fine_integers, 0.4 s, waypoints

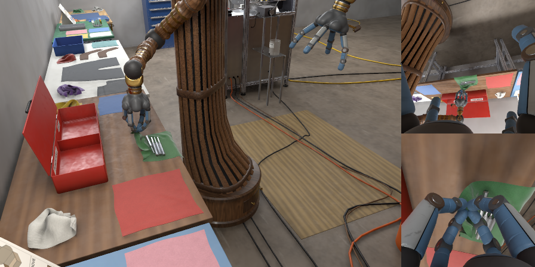R -124 -633 921, -4 -7 -100, 98 19 -5, 8, tips 0 -16 176, 11 -1 175, 0 12 176, -13 0 175. L 561 -262 1240, -29 -18 -94, 94 -22 -25, 195, tips 0 110 179, 146 0 157, 0 -110 179, -146 0 157. Base. Camera 727 -1552 1599, -42 75 -51, 88 47 -3
-12439,-63278,92145,19913,24110,-1254,809,0,-1570,17579,1138,-90,17465,-2,1199,17559,-1285,-30,17488,56079,-26210,124050,-23628,-19337,5371,19540,0,10972,17887,14599,-4,15738,2,-10979,17881,-14596,-4,15740,0,0,0

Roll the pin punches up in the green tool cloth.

-11669,-61368,93239,20948,23190,-2393,0,0,-1323,17526,896,7,17447,-3,818,17399,-979,-23,17395,56059,-26249,124082,-23635,-19342,5373,19540,0,10965,17888,14566,-5,15824,0,-10979,17881,-14599,-4,15737,1,0,-1
